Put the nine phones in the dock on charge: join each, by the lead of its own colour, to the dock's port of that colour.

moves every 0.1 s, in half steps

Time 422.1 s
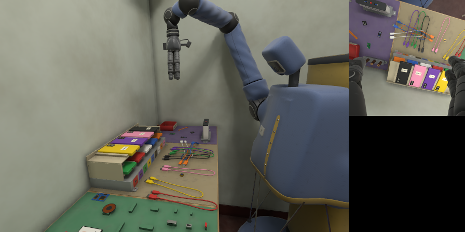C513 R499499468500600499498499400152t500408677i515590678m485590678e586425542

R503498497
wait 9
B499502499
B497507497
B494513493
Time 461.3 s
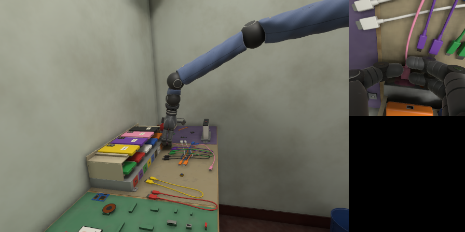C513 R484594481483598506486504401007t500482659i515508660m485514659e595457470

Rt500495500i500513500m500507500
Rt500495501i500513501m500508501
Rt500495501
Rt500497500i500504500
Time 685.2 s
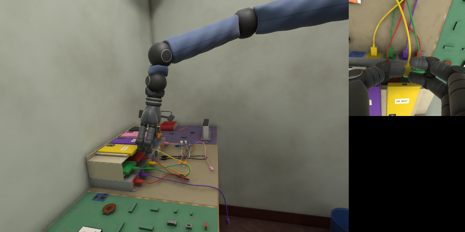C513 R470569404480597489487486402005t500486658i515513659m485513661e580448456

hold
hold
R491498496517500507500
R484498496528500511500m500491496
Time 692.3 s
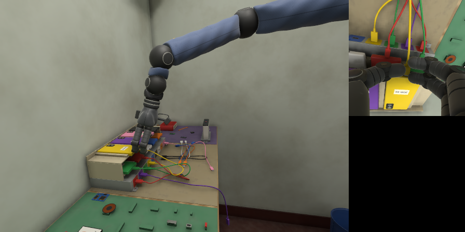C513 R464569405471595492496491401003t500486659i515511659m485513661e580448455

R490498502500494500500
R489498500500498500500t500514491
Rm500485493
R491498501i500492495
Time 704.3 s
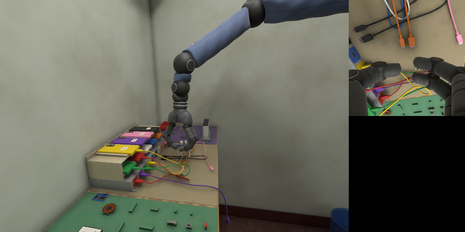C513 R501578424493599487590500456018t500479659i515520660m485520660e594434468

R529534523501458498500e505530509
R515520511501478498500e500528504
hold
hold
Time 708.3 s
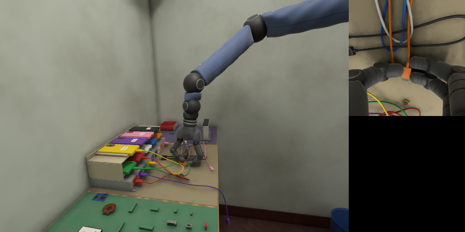C513 R507598429486599495596512474009t500483657i515513660m485516660e599450473

Ri500495500
Ri500495500
Ri500495500
Rt500501500i500499499m500498499
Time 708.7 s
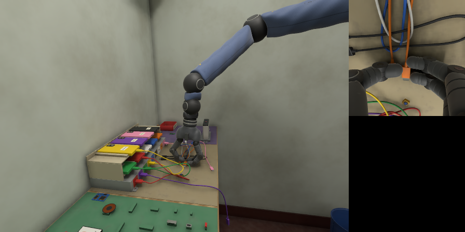C513 R507598429486599495596512474009t500481657i515508660m485517660e599450473

R499498497t500503499i500498498m500496498
R499484497
R501468498t500503500m500498499
R501460498m500498500
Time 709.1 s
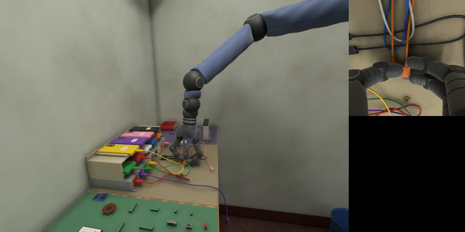C513 R507595430486599495596512474007t500482658i515508660m485514659e600448474

R503462497t500504499i500497498
R501474498i500496498m500497499
Rt500505498
Ri500495498m500496498
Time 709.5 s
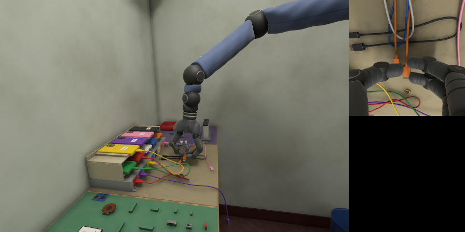C513 R507590430486599495596512474006t500483658i515509660m485515660e601445474

Rt500506497m500495498
R502496496i500494497
R503488493497502501500
R505480489494504500500t500508496i500493496m500494497
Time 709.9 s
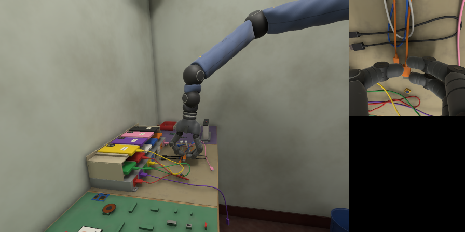C513 R507589429486599494596512473006t500483659i515508660m485514660e601445475

R509470484490508498500e513492510
R510462480487510499500
R512452477484514502500t500509495i500492496m500493497
R514442471480518500500
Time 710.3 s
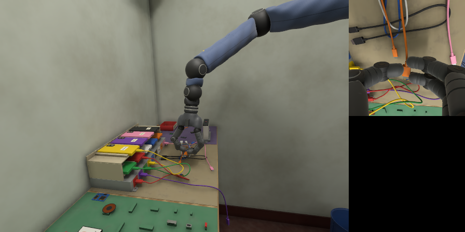C513 R509581425485598486593509464006t500483659i515508660m485514660e607443479

R516428468478524502500
R515420463478528506500
R519410460477534508500e574492541
R520398456475538509500e582492543
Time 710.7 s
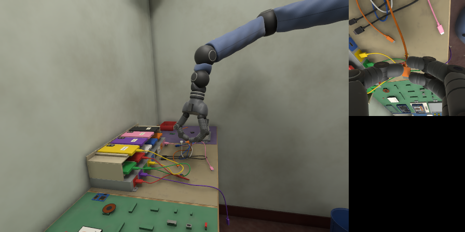C513 R512564417476594474583506444006t500483659i515508661m485514660e621441487

R521388455473546513500e589496541
R521382455476554516500e587498536
R519378460480560518500e574490526
R516378466484564517500e555484519
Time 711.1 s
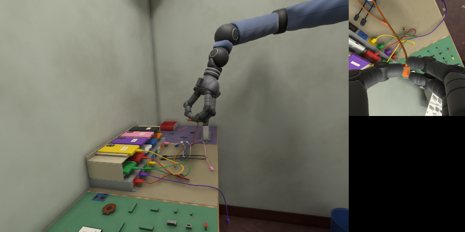C513 R516538408454585473553502415006t500483659i515508661m485514660e639438494

R511390474489562515500e524482505
R506402481495560513500e490466492
R504412484498558510500e464444478
R502416486499556508500e440422462
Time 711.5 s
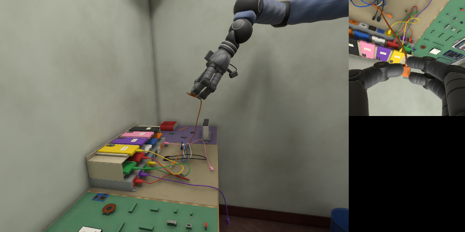C513 R517515405437578494509500400006t500483659i515508661m485514660e637429492

R500426489501552507500
R500426494504552506500
R499428497505554504500
R496432500505552504500e414396410
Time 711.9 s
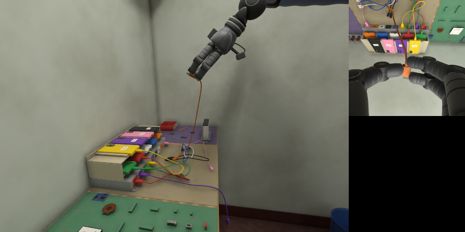C513 R517499404436574519470499405006t500483659i515508661m485514660e620408479

R495440502506548502500e426406413
R497450503504544500500e441400406
R496456505504540500500e460388403
R495458507504536500500e473392404
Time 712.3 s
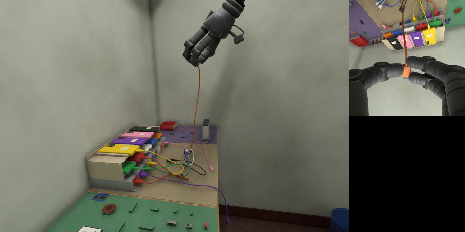C513 R516488406444572540441499419006t500483659i515508661m485514660e608385459

R498466506503530497500e482420423
R498476504503522499500e489450448
R499486502e495478474
R500494500501504498500
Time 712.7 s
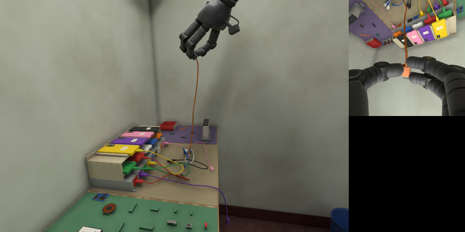C513 R516483407451572549429500429006t500483659i515508661m485514660e605372446

hold
hold
hold
hold
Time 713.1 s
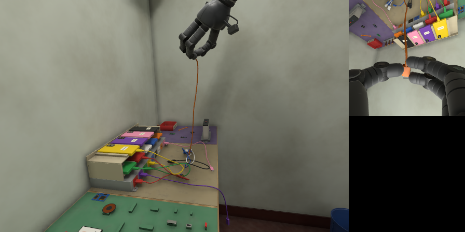C513 R516483407452572550428500430006t500483659i515508661m485514660e605372446

R502496494
R502496494
hold
hold
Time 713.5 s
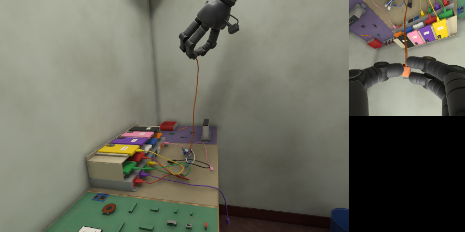C513 R516483407452572550428500430006t500483659i515508661m485514660e604372445

R502494501500496500500e515496511
R503490508502490501500e532486517
R506484516502486501500e549484529
R508478523499482502500e558510559
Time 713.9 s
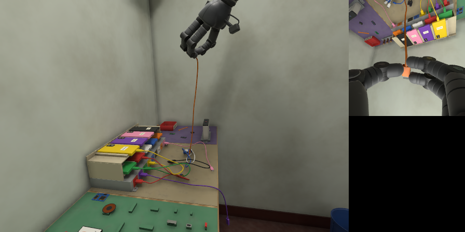C513 R516481409449572547433501426006t500483659i515508661m485514660e610368448

R509474532499476502500e574532587
R510474539500472500500
R510474539499472502500
R509472536499472502500
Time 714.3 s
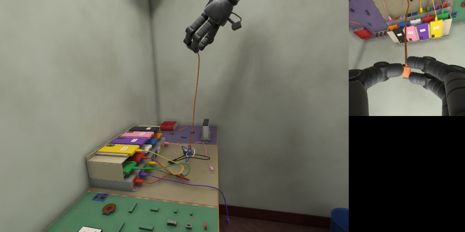C513 R518476418440571536449500414006t500483659i515508661m485514660e629375466

R507472535501470503500
R507470535501470503500
R506470537499472502500e606558568
R506472537499472502500e601558559
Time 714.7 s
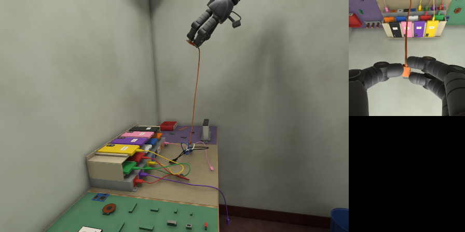C513 R519470427433570522469500405006t500483659i515508661m485514660e651385481

R508474534499474502500e590556550
R506478526499478502500
R504484517499484502500
R502488510500490500500
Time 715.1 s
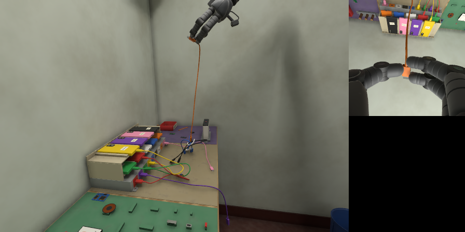C513 R521466433429570511485500401006t500483659i515508661m485514660e666394489

R501492503500494500500
hold
R502496496
hold
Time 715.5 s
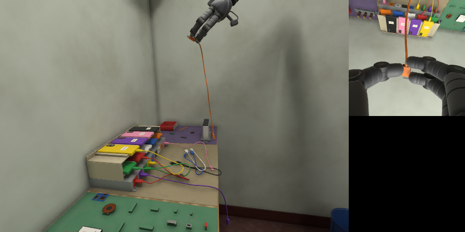C513 R521465434429570509487500401006t500483659i515508661m485514660e668395490

hold
hold
hold
hold
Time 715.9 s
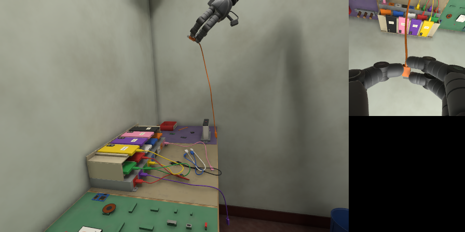C513 R521465434429570509487500401006t500483659i515508661m485514660e668395490

hold
hold
hold
hold
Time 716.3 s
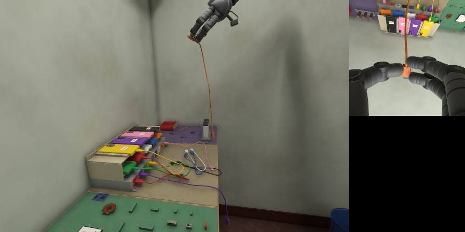C513 R521465434429570509487500401006t500483659i515508661m485514660e668395490

hold
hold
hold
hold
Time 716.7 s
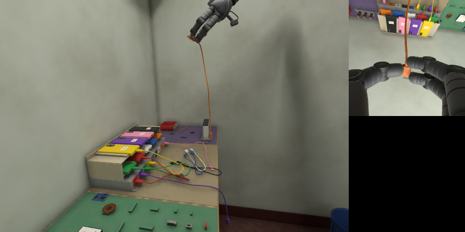C513 R521465434429570509487500401006t500483659i515508661m485514660e668395490

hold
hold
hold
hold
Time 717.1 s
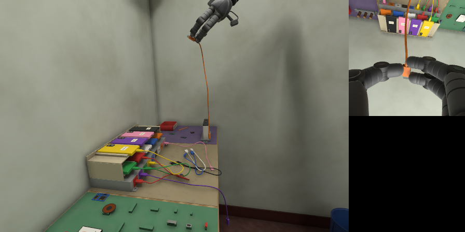C513 R521465434429570509487500401006t500483659i515508661m485514660e668395490

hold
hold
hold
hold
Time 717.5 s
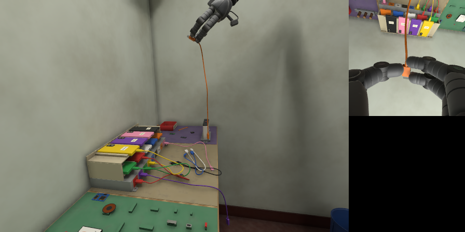C513 R521465434429570509487500401006t500483659i515508661m485514660e668395490

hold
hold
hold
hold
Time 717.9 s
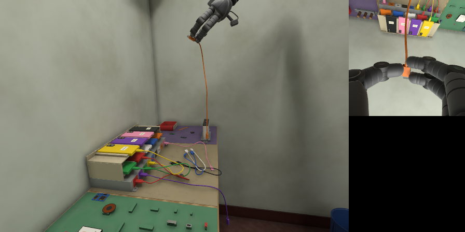C513 R521465434429570509487500401006t500483659i515508661m485514660e668395490

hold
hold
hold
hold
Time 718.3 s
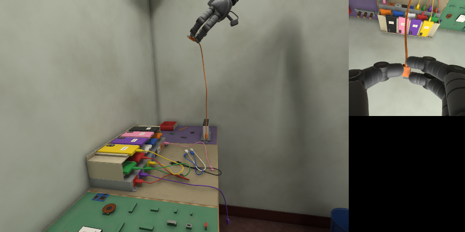C513 R521465434429570509487500401006t500483659i515508661m485514660e668395490

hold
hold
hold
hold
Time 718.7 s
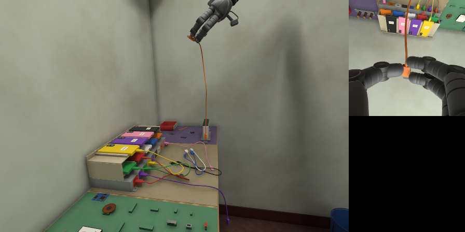C513 R521465434429570509487500401006t500483659i515508661m485514660e668395490

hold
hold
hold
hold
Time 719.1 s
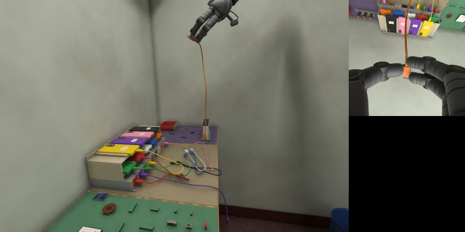C513 R521465434429570509487500401006t500483659i515508661m485514660e668395490

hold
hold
R498500504
R495502513
R491504522500502500500
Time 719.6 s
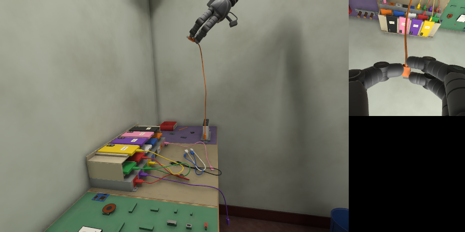C513 R520466436429570509487500401006t500483659i515508661m485514660e668396490

R488508530
R483510541500502500500
R479512550501502498500e510518508
R475514561
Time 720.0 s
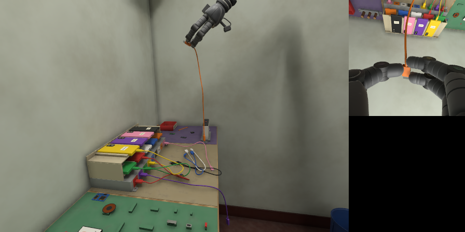C513 R516469446430570510486500401006t500483659i515508661m485514660e669400491

R472516567500504500500
R469518576
R465522585502504501500e498528510
R465522589503504499500e495522507
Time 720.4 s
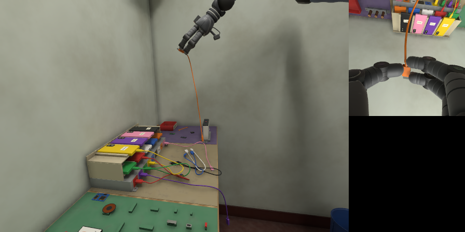C513 R509474464430571512483500401006t500483659i515508661m485514660e669405493

R464522587501504498500e491524507
R467520579500504500500e489524506
R470516572500504500500e487522505
R477514562502504501500e488518504
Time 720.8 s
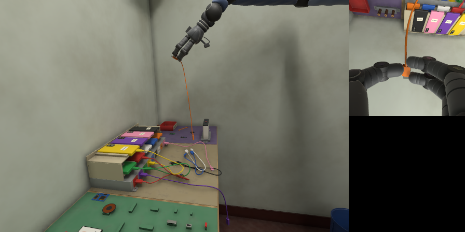C513 R502479483432572513481500402006t500483659i515508661m485514660e666409494

R479512552502504501500e486516503
R482510542e487510501
R485506535500502500500e488510502
R490502524
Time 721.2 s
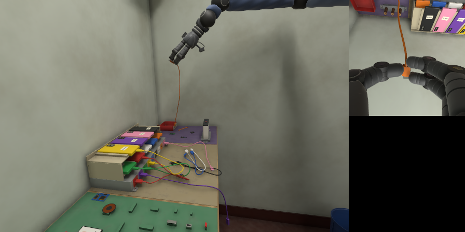C513 R498482494432572514479500402006t500483659i515508661m485514660e664410495

R494500515
R498500506502502501500
hold
R502496496
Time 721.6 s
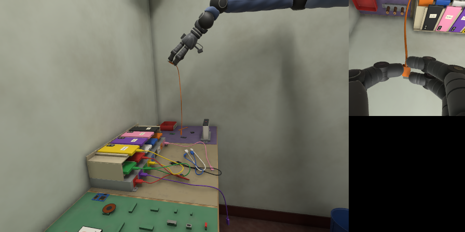C513 R497483497432572515478500402006t500483659i515508661m485514660e663411495

hold
hold
hold
hold
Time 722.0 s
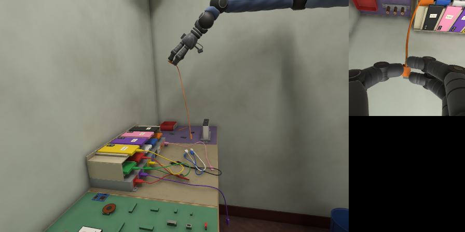C513 R497483497432572515478500402006t500483659i515508661m485514660e663411495

R499496497
hold
R502496496
hold
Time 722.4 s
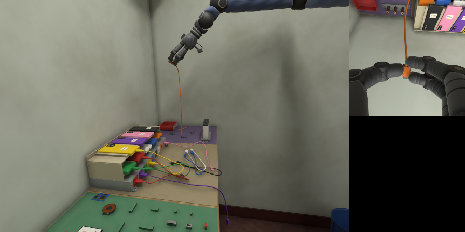C513 R497483497432572515478500402006t500483659i515508661m485514660e663411495

hold
hold
hold
hold
